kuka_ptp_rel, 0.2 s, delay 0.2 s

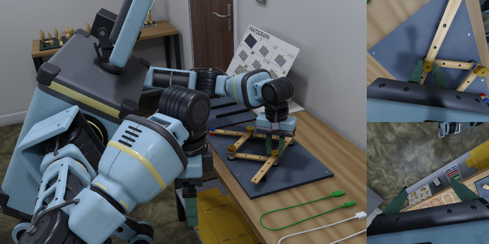R joints 143 81 -79 125 -67 114 -130, 349 -384 231, 0 -1 -100, 0 100 -1, 110. L joints 107 7 -66 68 68 -105 120, 594 36 58, 0 0 -100, -90 43 0, 25. Torso joints 344. Base. Camera 386 -995 744, -6 88 -48, 100 3 -8

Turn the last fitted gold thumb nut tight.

R: PTP_REL {A1 -0.03, A2 -0.04, A3 -0.02, A4 -0.07, A5 -0.04, A6 -0.01, A7 -0.03}
L: PTP_REL {A1 -0.27, A2 -0.05, A3 -0.11, A4 -0.16, A5 -0.21, A6 0.29, A7 -0.13}
L: GRIP(0.0)
